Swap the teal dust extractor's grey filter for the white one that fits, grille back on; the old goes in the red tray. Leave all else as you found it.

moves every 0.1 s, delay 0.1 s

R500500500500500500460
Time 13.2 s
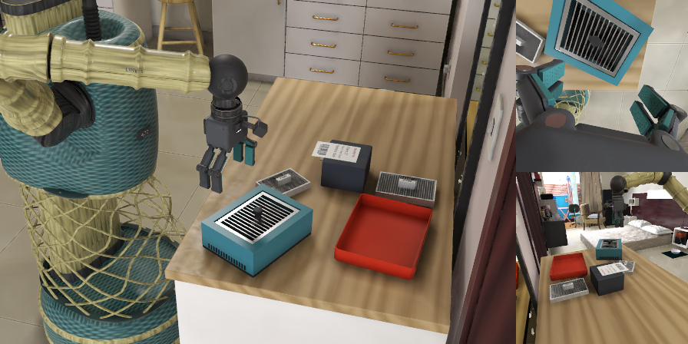C533 R482692541500600500447500415112e362622534

R502500500500495500460
R505501500500488500460
R508501500500483500460
R509501500500482500476
R508501500500482500500e509508494
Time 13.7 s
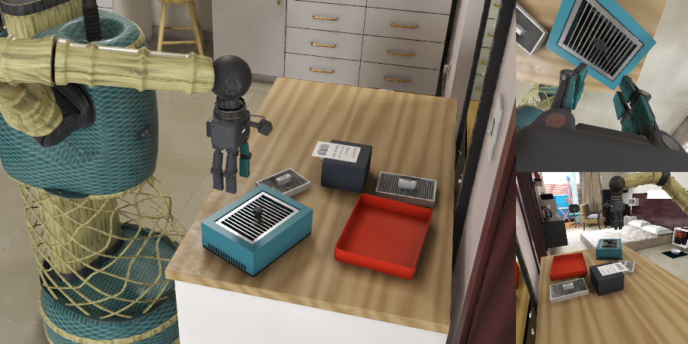C533 R485693541500600500467500406045e365624532

R508501500500482500500e508509493
R508501500500482500500e508508494
R508501500500482500500e508507496
R508501500500482500500e508507496
R509501500500482500500e508506496
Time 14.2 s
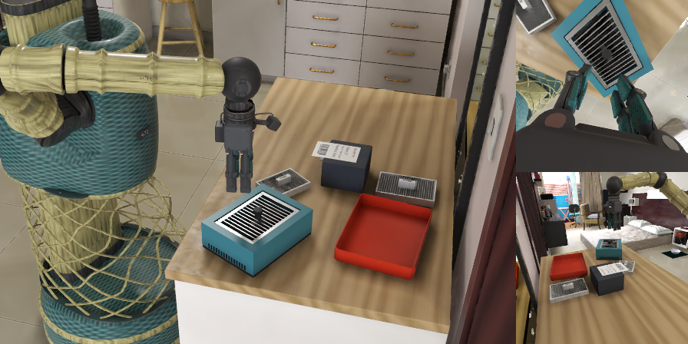C533 R489694540500600500500500400045e370628529

R508501500500482500500e508506496
R508502500500482500500e508507496
R508502500500483500500e508507496
R508502500500483500500e508506496
R508503500500482500500e507506496
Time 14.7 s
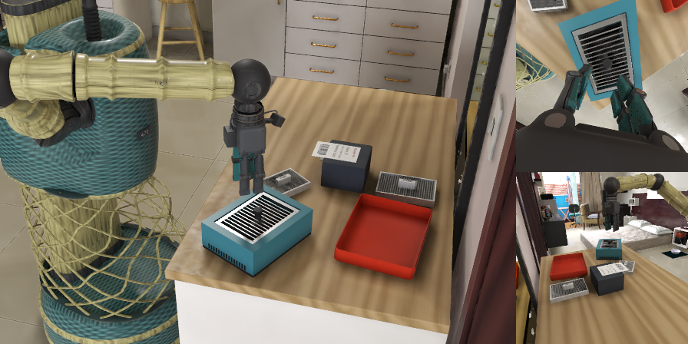C533 R494695540500600500533500406045e374632527

R507503500500482500500e507507496
R507504500500482500500e506508496
R507504500500482499500e506507496
R506506500500482500500e505507496
R504506500500482500500e504508495
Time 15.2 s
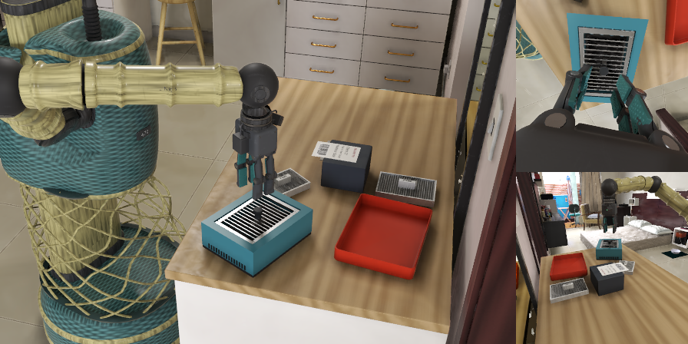C533 R497697540500600500563500423045e378635525

R503508500500486500500
R501512500500491500500
R500510501500495500500
R500505501
hold
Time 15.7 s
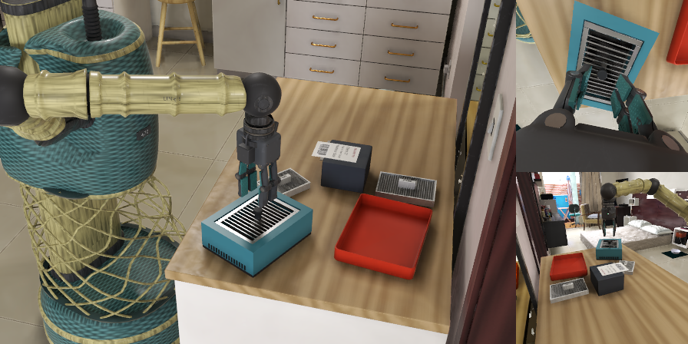C533 R498702540500600500575500434045e379638523

hold
R500502500
R501509501
R501517502500500499500
R501522502
R500523501e502510494
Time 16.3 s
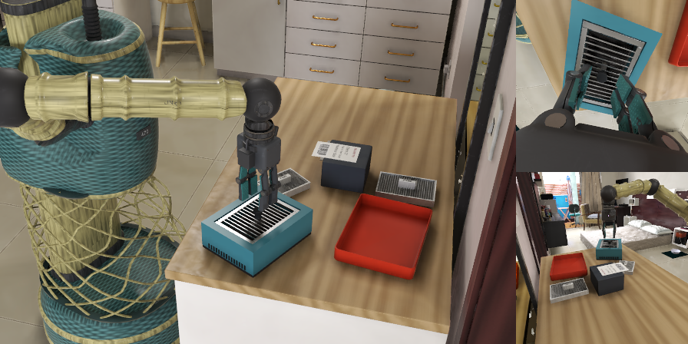C533 R498707540500600500575500434045e379640523

R500519500
R500514500
hold
R500501501
R500499501500500500460
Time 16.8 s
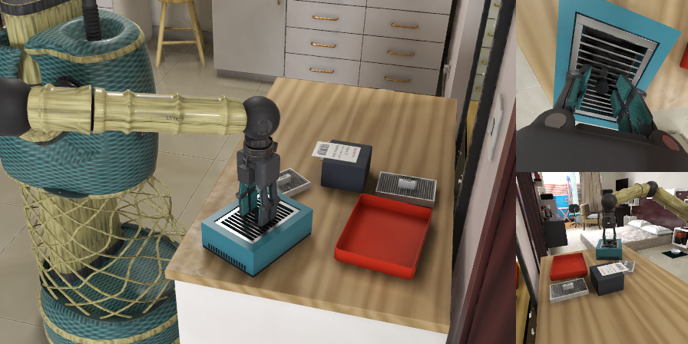C533 R499714540501600500575500434045e380642521

R500500500500500500460
R501500500500500500460
R500500500500500500473
hold
hold
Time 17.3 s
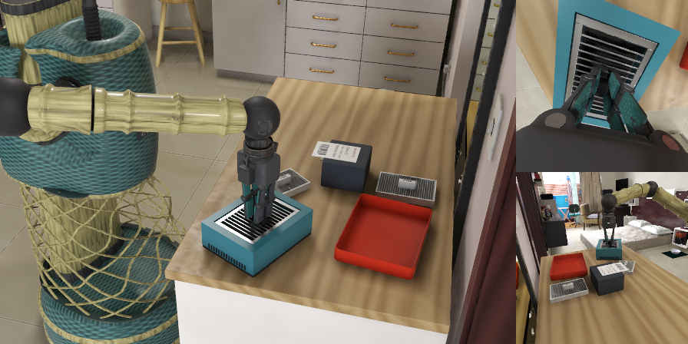C533 R498714540501600500575500434017e380642521

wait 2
R501494501
R501488501
R500482501
R500480501
R500486501
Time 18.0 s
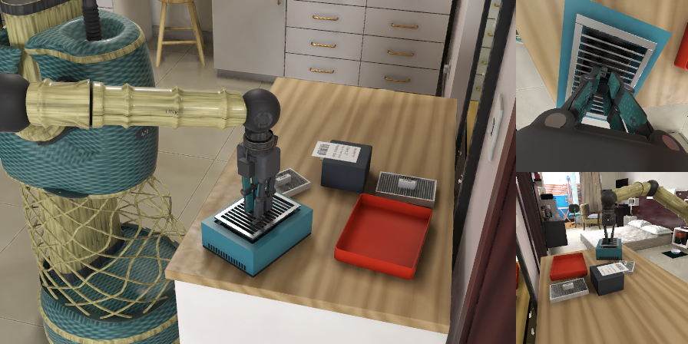C533 R499708540501600500575500434017e379640522

hold
hold
hold
R502496511e504499502
R505492524e508495505
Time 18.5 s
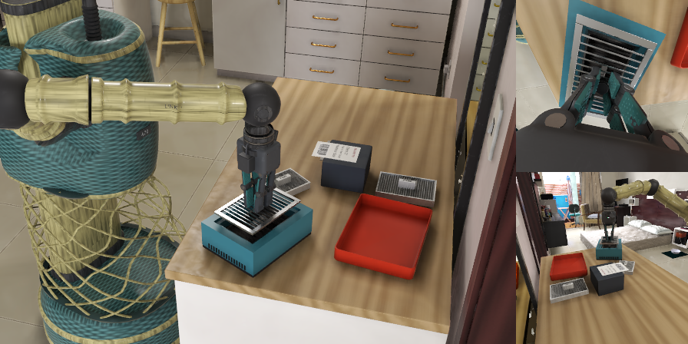C533 R499706542501600501575500434017e380639523

R507493538e514490510
R509495549e518487513
R510497554e521486515
R510498555e523486517
R510498555e524487518
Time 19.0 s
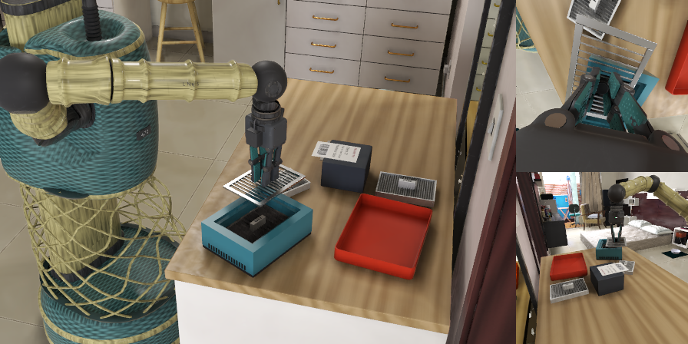C533 R504704567500600500575500434017e389632530

R510498555e525487519
R510499554e526487520
R510499555e527487522
R510499555e527488524
R510499554e527489525
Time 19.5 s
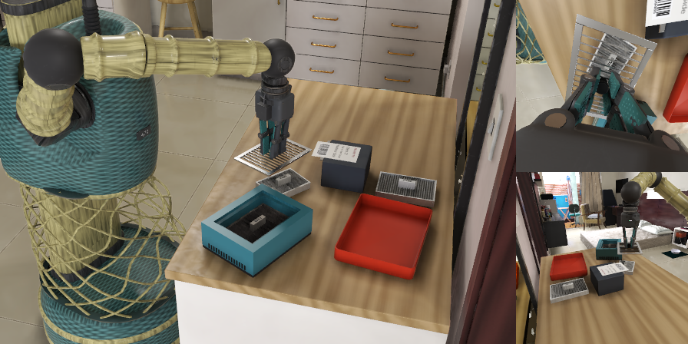C533 R509704597500600500575500434017e403625542

R510499554e528489526
R510499554e528489528
R510499554e528490529
R510501553e528492530
R510510550e529496529
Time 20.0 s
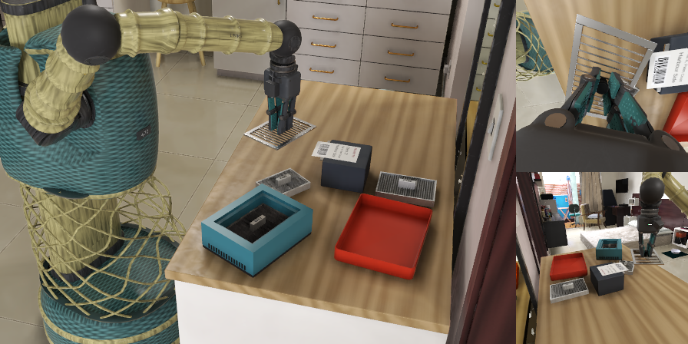C533 R514705626500600500575500434017e419619557

R508523545e530502526
R506537532e528508518
R504546520e525512511
R501544509e520513505
R500535503500500500500e514511501
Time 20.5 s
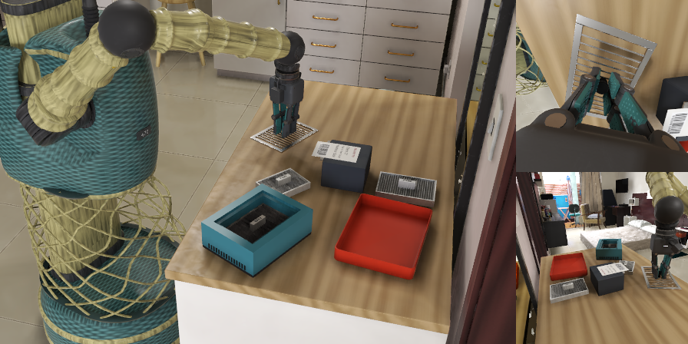C533 R517724641500600500575500434017e433623567

R499523501
R500514500
R500506499
hold
hold
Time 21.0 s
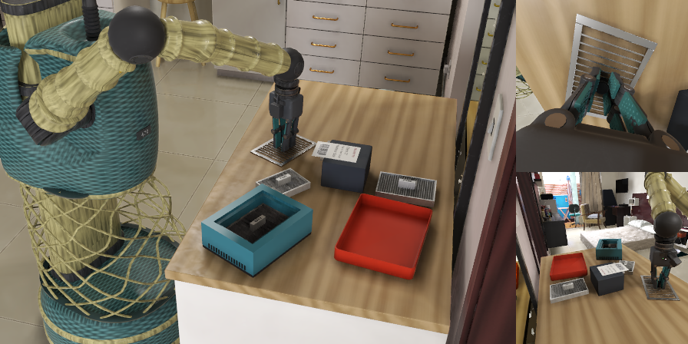C533 R517731642500600500575500434017e435625567

hold
R500501500500500500528
hold
hold
hold
R500493500
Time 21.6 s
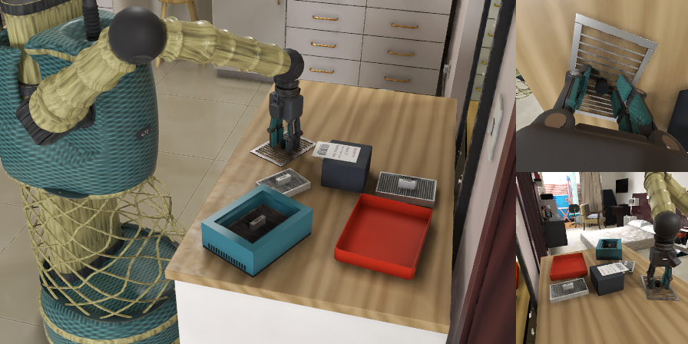C533 R517731642500600500575500434045e435625567

R500482500
R498472492e486493493
R496466479e477493484
R494469464e472496477
R491479454e470500472
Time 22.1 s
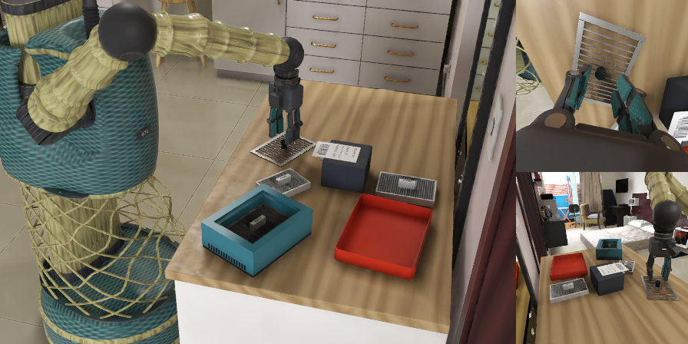C533 R516719635500600500575500434045e426622561

R490488450e470503470
R490491448e470505471
R491491448e470507472
R491491448e471508474
R491492448e471508476
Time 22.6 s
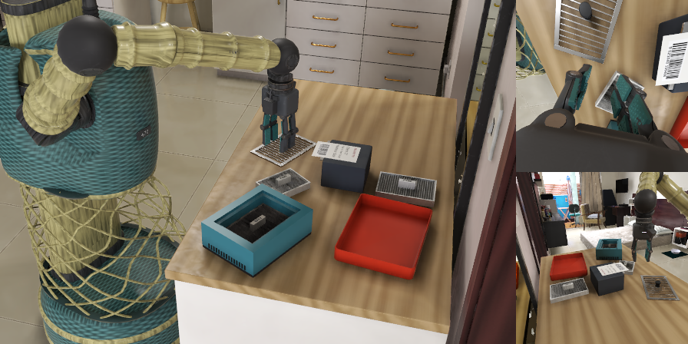C533 R511712608500600501575500434045e409625545

R490492448e471508477
R490491448e472509478
R490491448e473509480
R491492448e474509482
R491492448e475510484
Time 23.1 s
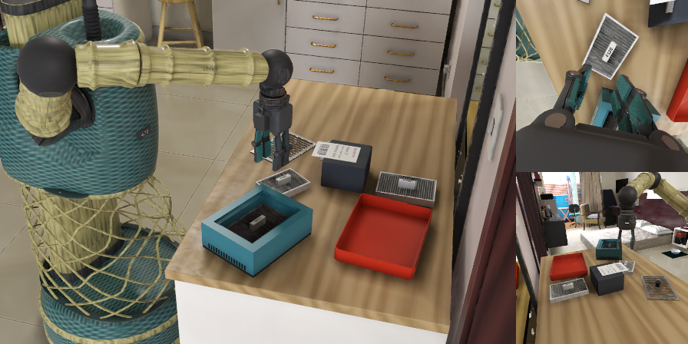C533 R506707579500600501575500434045e394630533

R490492449e477510485
R490492448e478510486
R491493448e480510487
R491496448e482512488
R492503458
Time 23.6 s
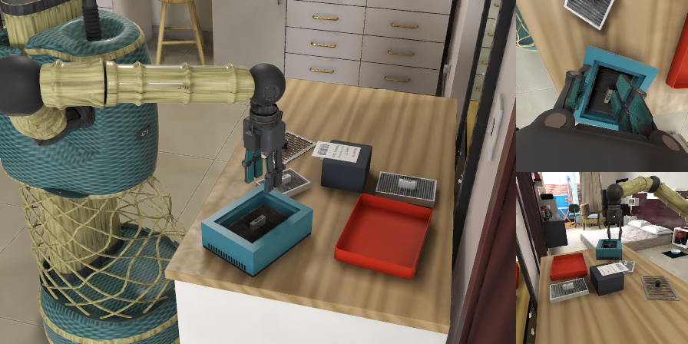C533 R500703551500600501575500434045e381637525

R495511474
R498512488
R500508497
hold
R500500501500500500500
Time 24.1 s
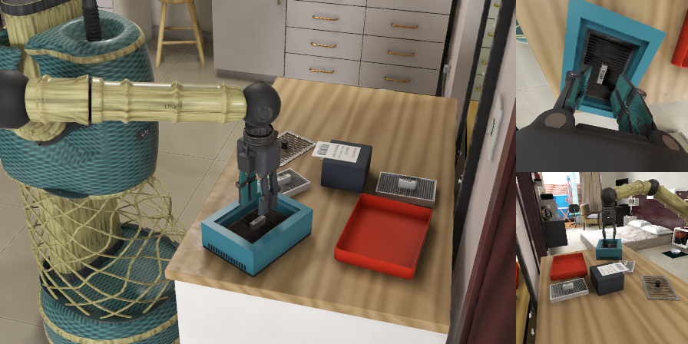C533 R498707540500600500575500434045e379639523

hold
hold
R501508501
R501517501
R500523500
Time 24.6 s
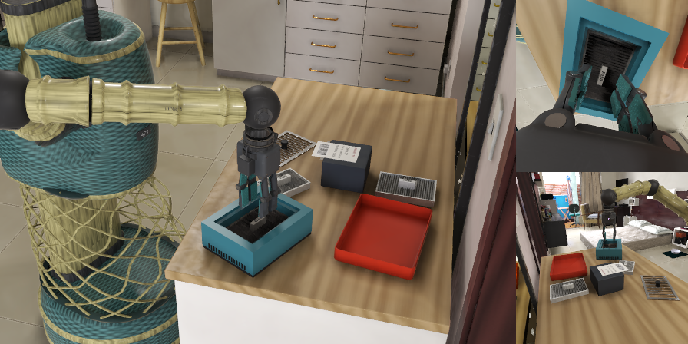C533 R499711540500600500575500434045e380640522

R500523500e503510494
R500519501
R500514501
R500506501
hold
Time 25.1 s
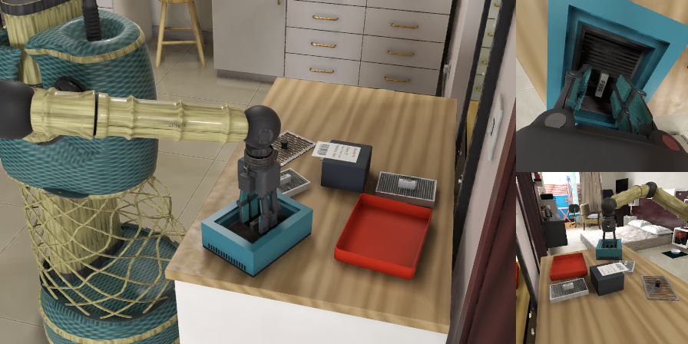C533 R499720540500600500575500434045e381644521

hold
R500500500500500500460
R500500500500500500460
R500500500500500500460
R500499501500500500471
hold
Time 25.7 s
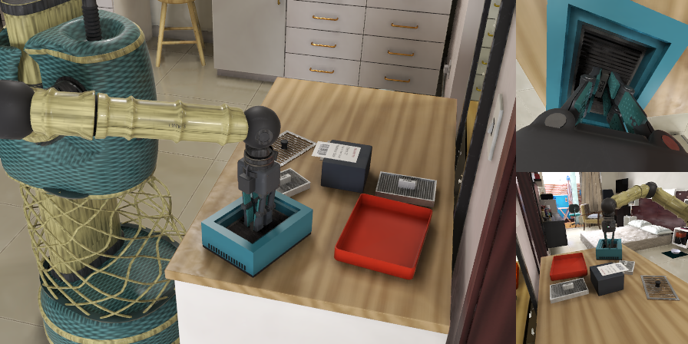C533 R499720540500600500575500434011e381644521

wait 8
R500498501
hold
hold
R500491501
R500484501
R500484501
R500487501
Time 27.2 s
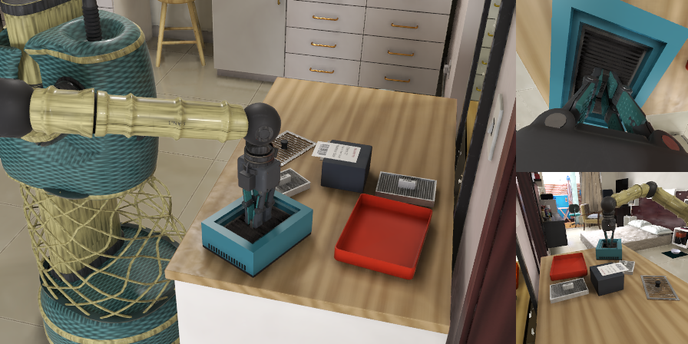C533 R499717540500600501575500434011e380642521

R500492501
hold
R500494501
R500487501
R500477501e499496502
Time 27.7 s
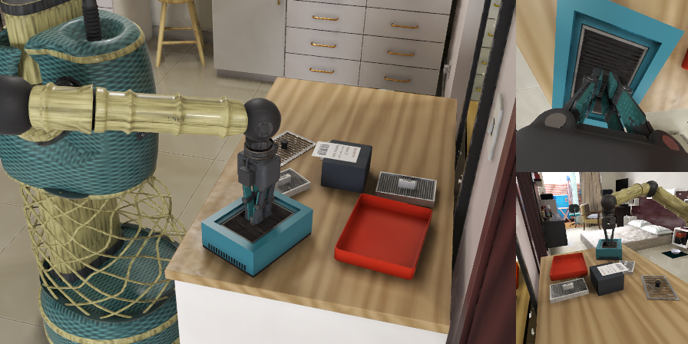C533 R499714540500600501575501434011e380641522

R501466501500499500500
R505459501500498500500
R519460502500498500500
R535472501500497501500e533492514
R548485500499496501500e546498515
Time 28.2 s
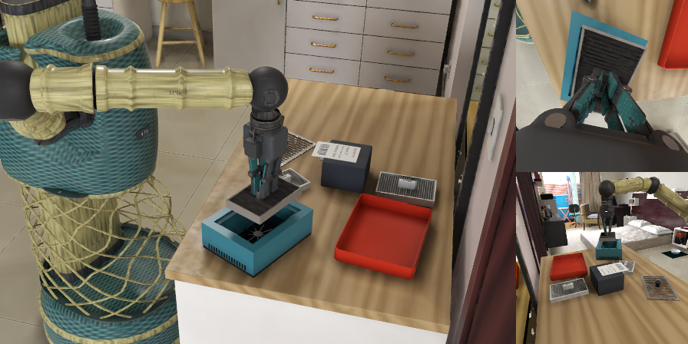C533 R507695540500600501577501436011e387636527

R553495500499496500500e551502517
R556499501499496499500e553505519
R557500501500496499500e554508520
R557502501500496499500e555511521
R556503501499496499500e555513524
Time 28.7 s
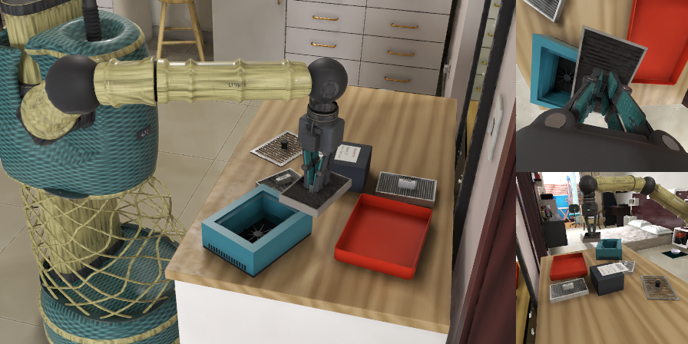C533 R536694541499600502582502442011e416639537

R555507501499496499500e555518525
R555513501499496499500e555523527
R551524500499496499500e551527526
R544534500499496500500e545531522
R533543500499496500500e534531514
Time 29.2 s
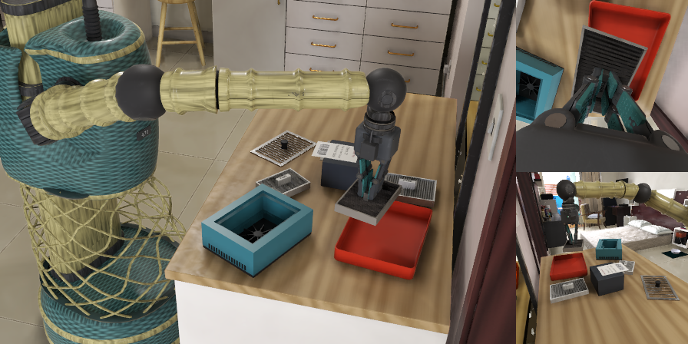C533 R564703541499600501586501449011e444652551

R524549500499496499500e522529506
R513546499499496499500
R506538499
R501526500500499499500
R500516500500499500500
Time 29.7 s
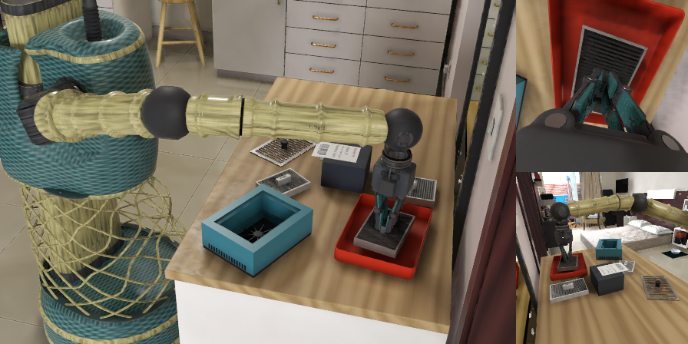C533 R571724541500600500588500453011e451663552

hold
R500502500
hold
hold
R500500501500500500534
hold
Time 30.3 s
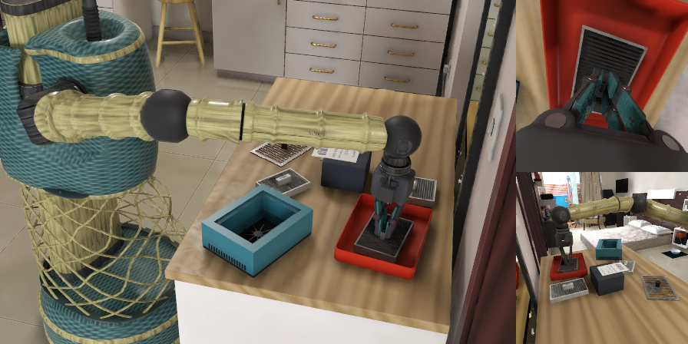C533 R571725541500600501589501454012e451663552

R499500500
hold
R500494500500502500500
R501485501500504500500
R502477504499509500500
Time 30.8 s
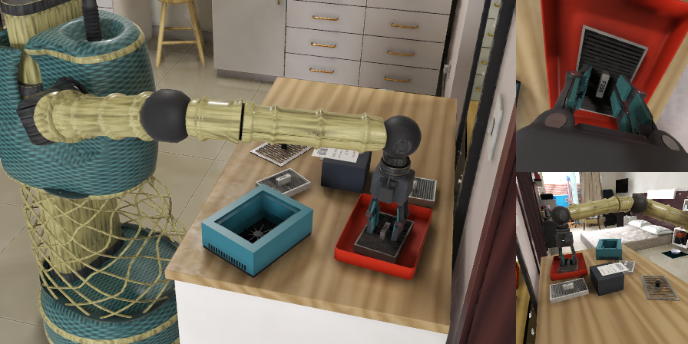C533 R571724541500600501588501452045e451662552

R504475509499514500500
R507479515500517500500e506493512
R509484520500519500500e508495513
R510489523500519500500
R511491525500518500500
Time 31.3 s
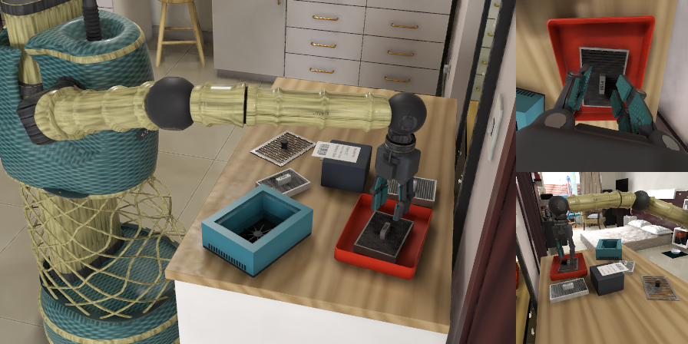C533 R574713548500600501570500429045e455658559

R511494525500518500500
R511496526500519500500
R511497525500519500500
R511496526500518500500
R511497525500518500500
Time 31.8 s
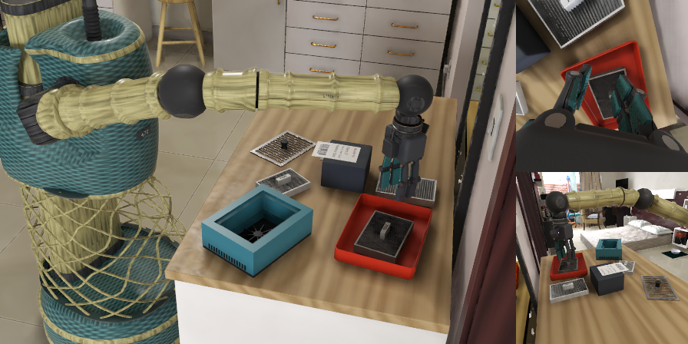C533 R580710562500600501542501409045e460656569

R512497526500518500500e511503517
R512497526500518500500
R511498525500519500500
R511498526500519500500
R511498526500518500500
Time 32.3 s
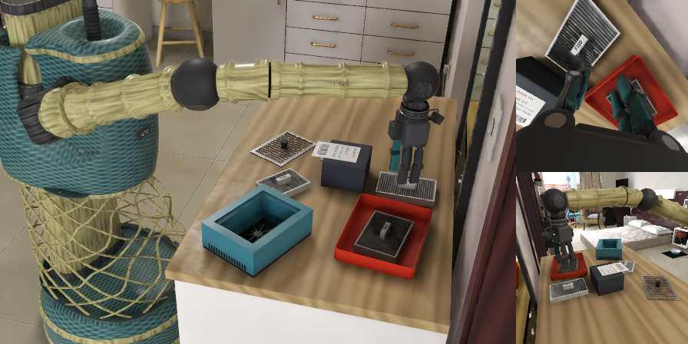C533 R586709575500600501508501400045e467657580

R512500526500518500500
R512501525500518500500
R510506521500516500500
R506512515500512500500
R503513508500507500500
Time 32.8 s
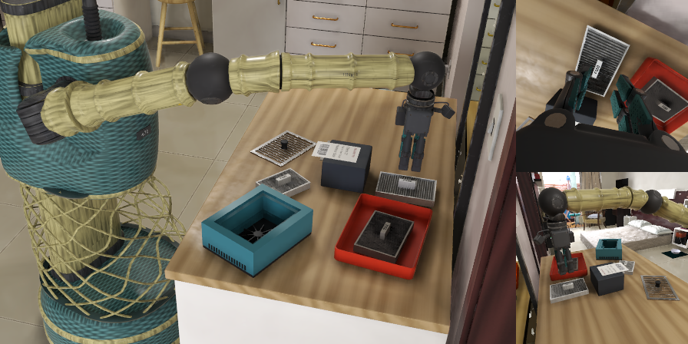C533 R592711588499600501476501403045e472660590

R501507502
R500502500
hold
hold
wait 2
R499500500
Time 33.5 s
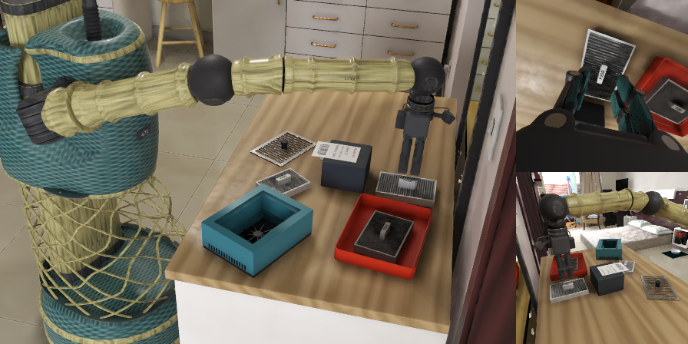C533 R593714589500600501472501404045e472660590

hold
hold
hold
R500508500500500499500
R500517501e498504491
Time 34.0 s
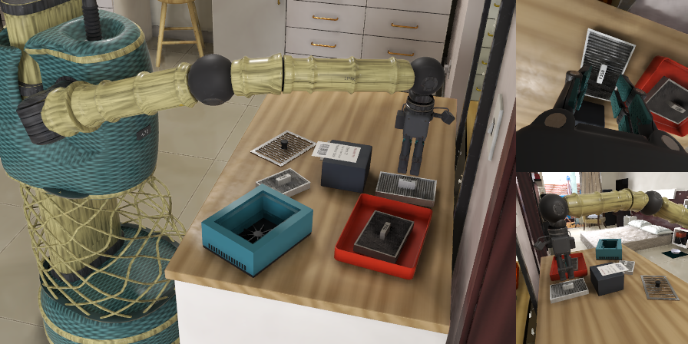C533 R592714589500600501472501404045e472660589

R500523500
R500524501
R500520501499500500500
R500513500
R500506500
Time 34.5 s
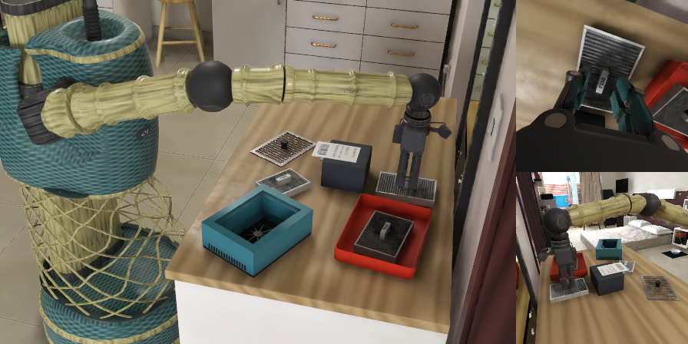C533 R592725589500600500472500404045e472663586

hold
hold
R500500500500500499460
R500500500500500500460
R500499500500500500460
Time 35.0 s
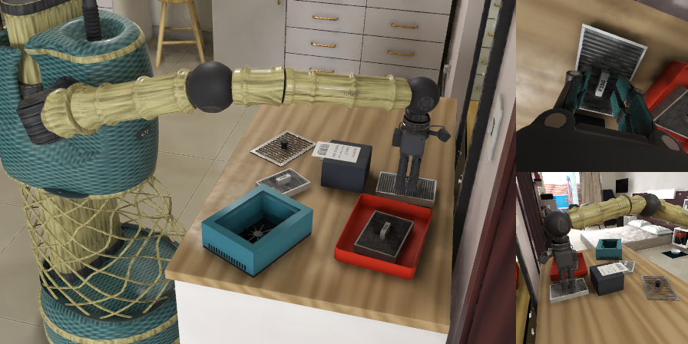C533 R592727589501600500472500404037e472663585

R500500501500500500473
hold
hold
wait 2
R500488500500498500500
R500474500500495500500
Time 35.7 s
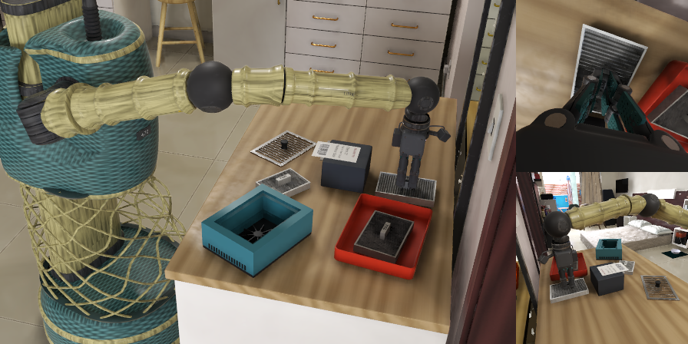C533 R592726589500600500472500404011e472663586

R498457500500492500500
R496449499500488500500
R491447495500487500500e493483501
R483453492500487500500
R470472484500487500500
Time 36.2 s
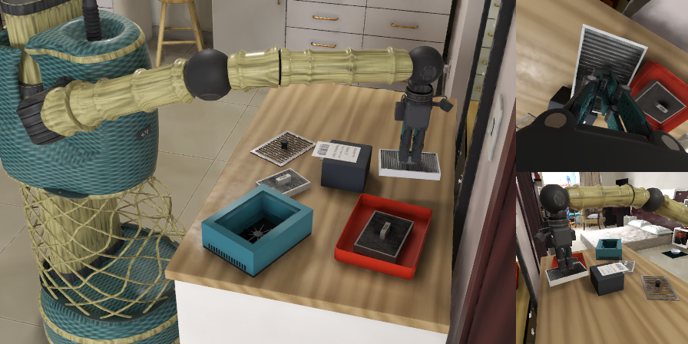C533 R590702588501600500491500400011e468653587

R458489478500487500500
R451499474501487501500e453471448
R449501473501486501500e453478450
R450501474501486501500e453482455
R450500474501487501500e453486459
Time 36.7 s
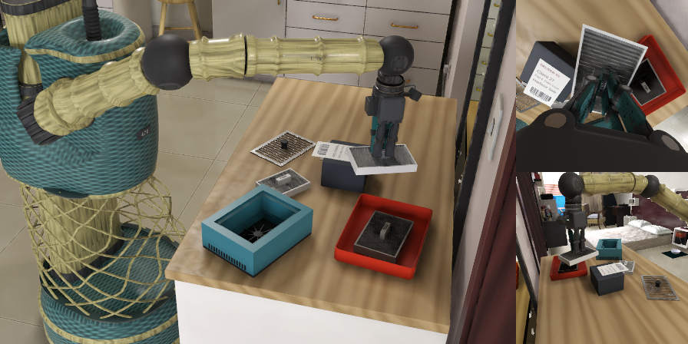C533 R566698576501600500517500401011e443637562

R449500474500487501500e453489461
R449501474500486501500e453492463
R450500474501486501500e453495466
R450500474501486501500e453498467
R450501474500487501500e452500469
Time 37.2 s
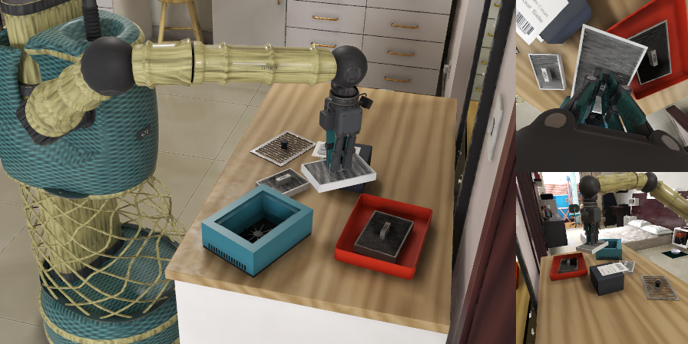C533 R539697562501600501541500409011e417633542

R449501473500487501500e451502471
R449501474500486501500e451505473
R450500474500486501500e451507474
R450501474500487501500e451509476
R452503475501487501500e452511478
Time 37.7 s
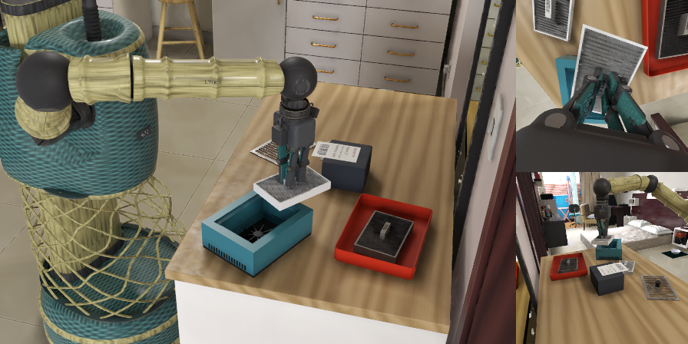C533 R512697547501600500563499422011e389636528

R463513481501488501500e465514482
R478522488500491501500e480515486
R492523496500495501500
R498515499
R499508501
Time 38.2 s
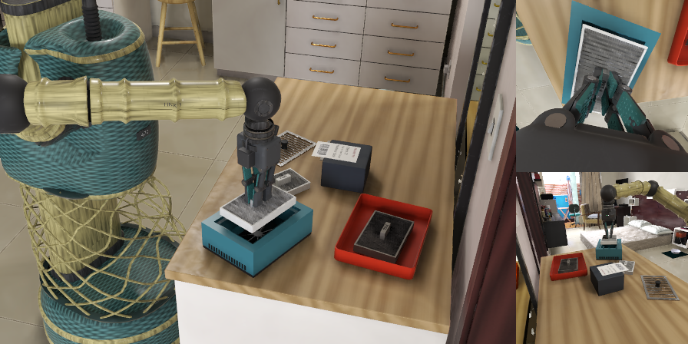C533 R499705540500600501575501433011e379642521

hold
R501501500
hold
hold
hold
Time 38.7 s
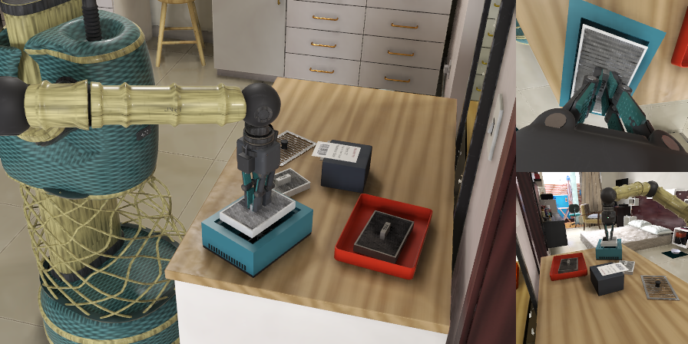C533 R498707540500600501574500433011e379642521

hold
hold
R500500501
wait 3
R500500501498500500500
R500503501496500499500
R500504502495499499500
R500504501496499499500
R500505501
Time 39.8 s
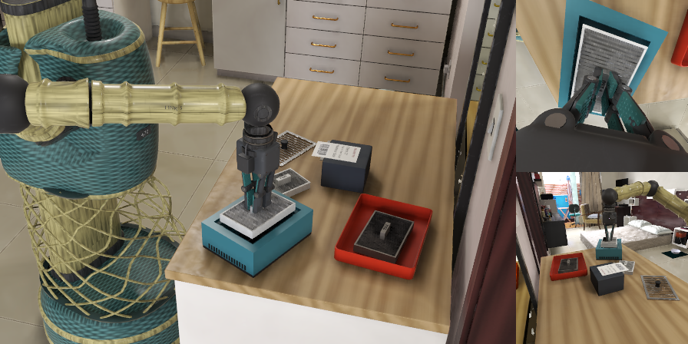C533 R498708540501600496575496434011e379641522

R500504502
R500503503
R500502503
R500504502501500500500
R500505501503500501500
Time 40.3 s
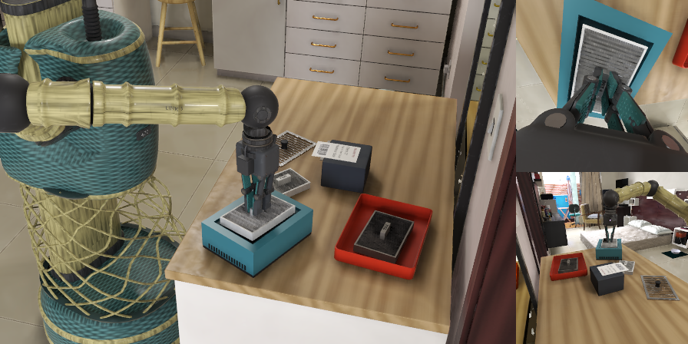C533 R498710541502600495575495434011e379641522

R500507500503500501500
R500508500503500501500
R500510499503500501500
R500512499
R500513500501500501500
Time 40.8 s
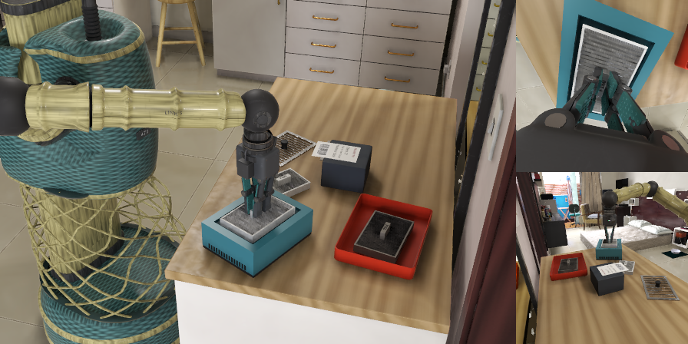C533 R498711540501600500575499434011e379643521

R500514501
R500517501
R500518501e503508496
R500519501
R500520501
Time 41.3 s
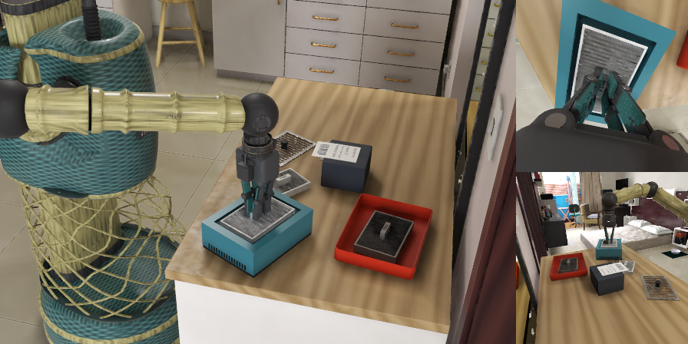C533 R498713540502600500575499433011e379644520

R500520501
R500520501
R500520501
R500519501
hold
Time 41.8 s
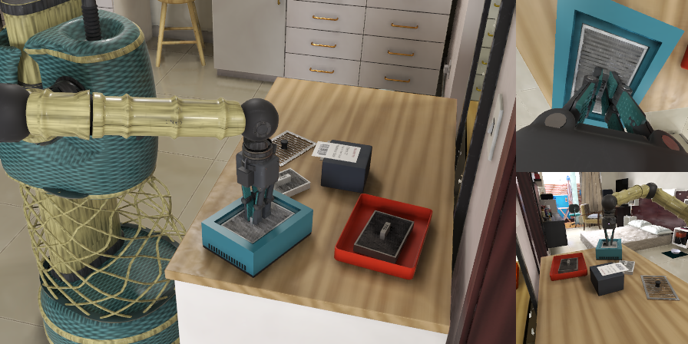C533 R498716540502600500575499434011e380645519

hold
hold
R500517501
R500521501
R500523501
R500522501
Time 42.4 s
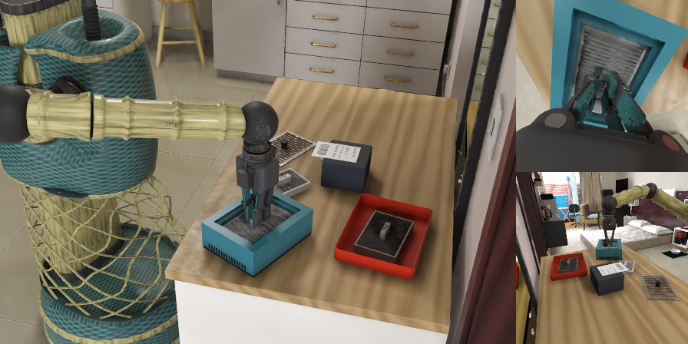C533 R498718540502600501575499433011e380646519

R500522501
R500522501
R500521501
hold
hold
